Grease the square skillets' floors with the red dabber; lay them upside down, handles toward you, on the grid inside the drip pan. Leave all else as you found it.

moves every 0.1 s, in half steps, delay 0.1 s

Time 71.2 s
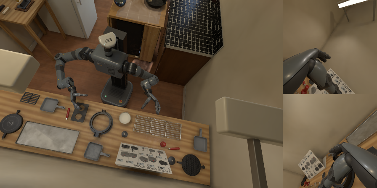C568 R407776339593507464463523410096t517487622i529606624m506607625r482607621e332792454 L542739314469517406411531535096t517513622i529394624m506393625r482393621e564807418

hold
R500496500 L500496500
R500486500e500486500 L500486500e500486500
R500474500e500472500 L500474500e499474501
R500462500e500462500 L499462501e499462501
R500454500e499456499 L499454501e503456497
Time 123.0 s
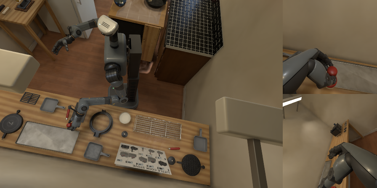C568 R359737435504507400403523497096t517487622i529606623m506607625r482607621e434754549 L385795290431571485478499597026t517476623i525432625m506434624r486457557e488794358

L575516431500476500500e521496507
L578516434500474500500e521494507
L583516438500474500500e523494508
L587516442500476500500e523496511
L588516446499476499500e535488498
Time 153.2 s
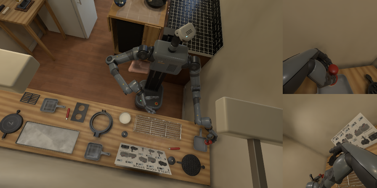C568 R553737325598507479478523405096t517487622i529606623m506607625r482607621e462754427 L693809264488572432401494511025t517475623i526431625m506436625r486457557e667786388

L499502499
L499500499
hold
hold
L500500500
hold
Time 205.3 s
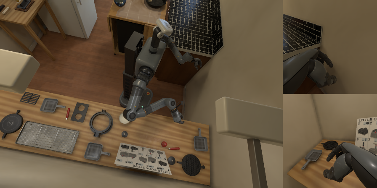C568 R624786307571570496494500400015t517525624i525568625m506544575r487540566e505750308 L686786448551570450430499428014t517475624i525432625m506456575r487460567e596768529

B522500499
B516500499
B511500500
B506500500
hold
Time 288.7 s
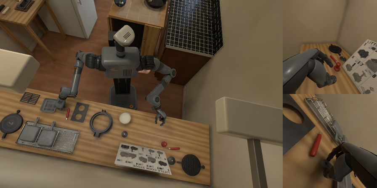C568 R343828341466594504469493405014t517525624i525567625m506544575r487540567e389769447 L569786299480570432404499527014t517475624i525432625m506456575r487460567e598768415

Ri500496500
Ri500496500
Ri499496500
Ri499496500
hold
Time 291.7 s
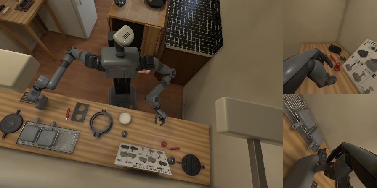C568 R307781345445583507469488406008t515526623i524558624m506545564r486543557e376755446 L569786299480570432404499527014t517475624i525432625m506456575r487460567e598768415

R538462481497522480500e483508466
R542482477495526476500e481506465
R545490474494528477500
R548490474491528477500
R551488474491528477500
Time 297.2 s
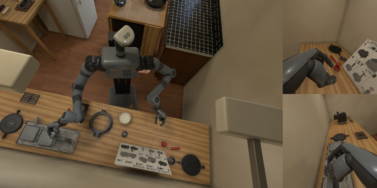C568 R366772269482564425408517536008t516527623i525558624m506545564r486543557e389781374 L569786298480570432404499527014t517475624i525432625m506456575r487460567e598768415

R492496456500502500500
R494496463500502500500
R495494473497502500500
R498494482497502500500
R500494492
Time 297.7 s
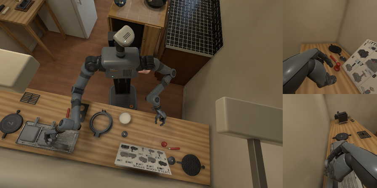C568 R364772258481564426409517538008t516527623i525558624m506545564r486543557e392777364 L569786298480570432404499527014t517475624i525432625m506456575r487460567e598768415

hold
hold
hold
hold
hold
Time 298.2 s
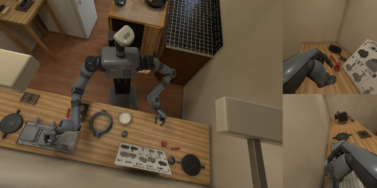C568 R364772257480564426409517539008t516527623i525558624m506545564r486543557e392777363 L569786298480570432404499527014t517475624i525432625m506456575r487460567e598768415

R503494503
hold
hold
R501494504t511536484
hold
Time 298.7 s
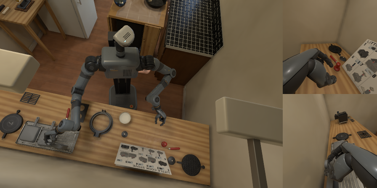C568 R364772257480564426409517539008t516527623i525558624m506545564r486543557e392777363 L569786298480570432404499527014t517475624i525432625m506456575r487460567e598768415

hold
R500500500496498499500
R500506497494494497500
R501516499
R500524503e497504511
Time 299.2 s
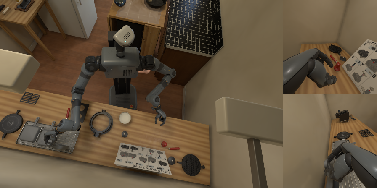C568 R364773256483563424409518536008t517527623i525559625m506545564r486543557e392777364 L569786298480570432404499527014t517475624i525432625m506456575r487460567e598768415

R500528503e497504511
R500524503e499506510
R503520503
R503514503
R501510504
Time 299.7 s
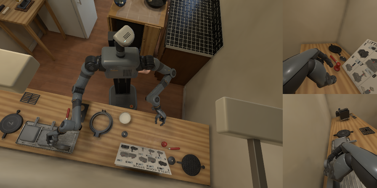C568 R364780256483563424408518536009t518527623i525558624m506545564r486543557e392779367 L569786299480570432404499527014t517475624i525432625m506456575r487460567e598768415

R497508503
hold
hold
hold
hold
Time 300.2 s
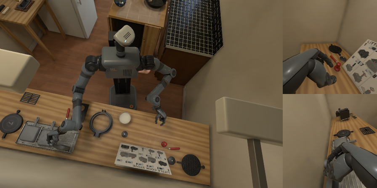C568 R364780256483562424408518535009t519526623i524558624m506545564r486543557e392779367 L570786299480570432404499527014t517475624i525432625m506456575r487460567e598768415

Rt508537484i498469482
hold
hold
hold
hold
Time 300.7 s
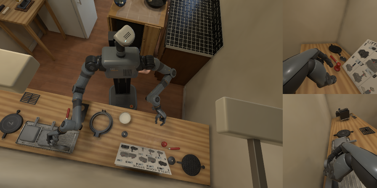C568 R364780257483562424408518535009t519526623i525558624m506545564r486543557e392779367 L570786299480570432404499527014t517475624i525432625m506456575r487460567e598768415

hold
Rt507537484
hold
hold
hold
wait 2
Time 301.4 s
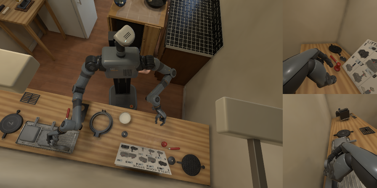C568 R364780257483562423408518535009t518526623i525558624m506545564r486543557e392779367 L570786299480570432404499527014t517475624i525432625m506456575r487460567e598768415

hold
hold
hold
hold
hold
hold
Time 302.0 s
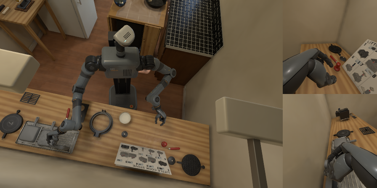C568 R364781257483562424408518536008t517527623i525558624m506545564r486543557e392779367 L569786299480570432404499527014t517475624i525432625m506456575r487460567e598768415

hold
hold
hold
hold
hold
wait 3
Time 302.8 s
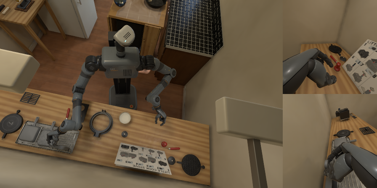C568 R364781257483562424408518535009t517527623i525558624m506545564r486543557e392779367 L570786299480570432404499527014t517475624i525432625m506456575r487460567e598768415

hold
hold
hold
hold
R500500520501498499500
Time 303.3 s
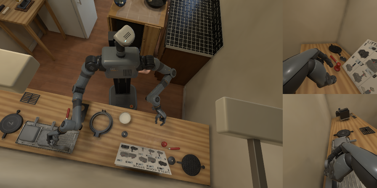C568 R364781257483562424408519535008t517527623i525558624m506545564r486543557e392779367 L570786299480570432404499527014t517475624i525432625m506456575r487460567e598768415

R503496540503496500500
R506496554504498499500t508536485i498469483
R511500561504500499500
R512504565506500500500e491514547
R514510566508500500500e491512550
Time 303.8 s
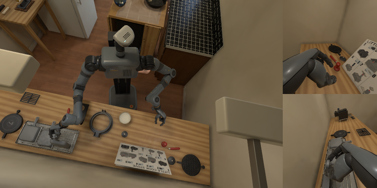C568 R366781269485565425408518534008t516527623i525559625m506545564r486543557e391783376 L569786298480570432404499527014t517475624i525432625m506456575r487460567e598768415

R514518566507500498500e496514552
R512526565507500498500e501516554
R511534561507500498500e504514554
R509538554507500498500e505510552
R508542547e505508552
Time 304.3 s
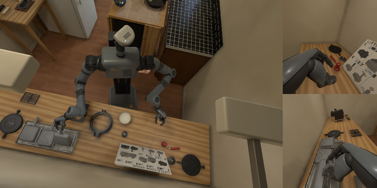C568 R369788286485569429408517536008t516527623i525559625m506545564r486543557e390787391 L569786299480570432404499527014t517475624i525432625m506456575r487460567e598768415

R508542538e506508548
R505530521
R501512504
hold
hold
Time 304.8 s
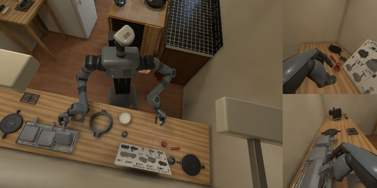C568 R370794294485570430408517536008t516527623i525559625m506545564r486543557e391788401 L569786299480570432404499527014t517475624i525432625m506456575r487460567e598768415

hold
hold
hold
hold
hold
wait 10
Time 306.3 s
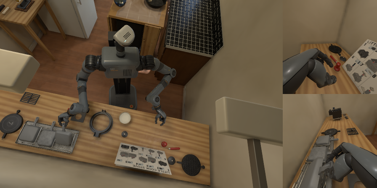C568 R370794293486570430408517536008t516527623i525559625m506545564r486543557e391788401 L569786299480570432404499527014t517475624i525432625m506456575r487460567e598768415

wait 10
Rt510535485i498468482
hold
hold
hold
R502524513504500501500
R503548523507500501500
R503558520508500500500e503502523
R502560507508500500500e502500510
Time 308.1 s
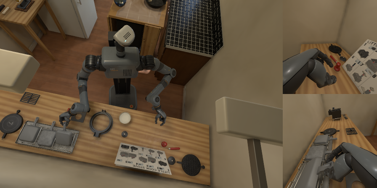C568 R371799296485572432408515536008t517527623i525559625m506545564r486543557e392789404 L569786299480570432404499527014t517475624i525432625m506456575r487460567e598768415

R497558494508500500500e503502497
R497554486507500498500e505502486
R498546484507500498500
R498540487507500498500
R498536493
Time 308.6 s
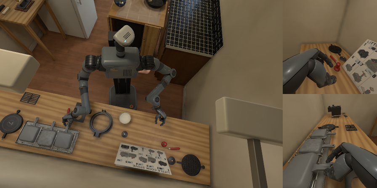C568 R371814296485577437408513537008t517527623i525559625m506545564r486543557e393789404 L569786299480570432404499527014t517475624i525432625m506456575r487460567e598768415

R499536496504500499500
R500534500504500499500
R501528501504500499500
R500516503
hold
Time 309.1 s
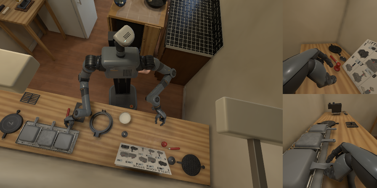C568 R371824295486579440408512538008t517527623i525559625m506545564r486543557e395790403 L569786299480570432404499527014t517475624i525432625m506456575r487460567e598768415

R500500500
hold
hold
R500500500503500500500t506527491i498475488
Rt502510498i499491497
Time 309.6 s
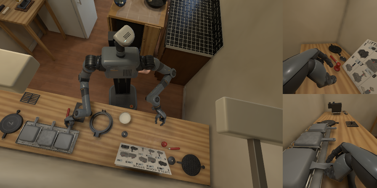C568 R371825295486579441408512538008t517527623i525559625m506545564r486543557e395790403 L569786299480570432404499527014t517475624i525432625m506456575r487460567e598768415

R500498500t500499500i500501500
Rt500499500i500501500
Rt500499500i500501500
Rt501498500i500502500
Rt501496499i501507499m500500502r500499501
R500500500t500491500i501512500m500499505r500499505
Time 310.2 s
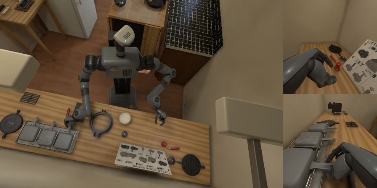C568 R371825295486580442408512538013t517524624i525562625m506545564r486543557e395790402 L569786299480570432404499527014t517475624i525432625m506456575r487460567e598768415

Rt500488500i502516500m500500506r500497507
Rt499493500i501511500m500500506r500498507
Rm500500506r500499505
hold
R501498501m500500503
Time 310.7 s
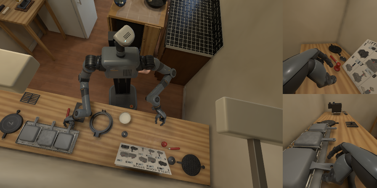C568 R371825295486580442408512538032t517513623i526578625m506544572r487540565e395790402 L569786299480570432404499527014t517475624i525432625m506456575r487460567e598768415

R502484510r500500501e492496509
R503468520e489494517
R506456531e492494526
R506448540e493494533
R501438545501498499500
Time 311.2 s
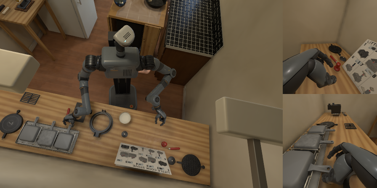C568 R371819299486580441408512538032t517513623i526579625m506544575r487540567e393789406 L569786299480570432404499527014t517475624i525432625m506456575r487460567e598768415

R488434541504494493500
R462442516510486484500
R438454490512480479500e464480482
R423464481515478476500e459476471
R418470487515478476500e460474469
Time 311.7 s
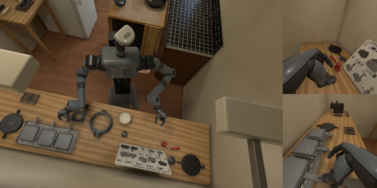C568 R365803305500584446407520530032t517513623i526579625m506544575r487540567e388786410 L569786299480570432404499527014t517475624i525432625m506456575r487460567e598768415

R414470500515478476500e460470475
R410470515515478476500e457466478
R407472527515478476500e457462481
R413474529515480479500e459460482
R446484518510488487500
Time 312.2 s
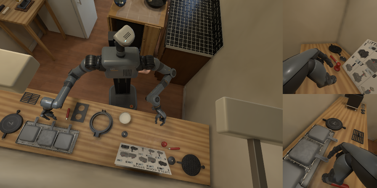C568 R341796308531587462409538514032t517513623i526579625m506544575r487540567e377777403 L569786299480570432404499527014t517475624i525432625m506456575r487460567e598768415

R483494506
hold
hold
R500502500500500500500
hold
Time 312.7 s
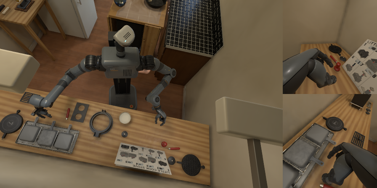C568 R335794310538587467410543511032t517513623i526579625m506544575r487540567e374774401 L570786299480570432404499527014t517475624i525432625m506456575r487460567e598768415

hold
hold
hold
hold
hold
